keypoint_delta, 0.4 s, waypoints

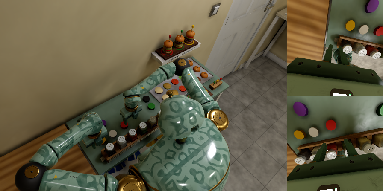R 22 1021 635, 1 100 0, 78 -1 63, 56. L -139 988 461, 1 100 0, 79 -1 62, 18. Base. Camera 1144, 7 78 62, 100 -9 0

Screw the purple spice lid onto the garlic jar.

R389558522496500500497502499 L446500484498500499498499499 B500500500
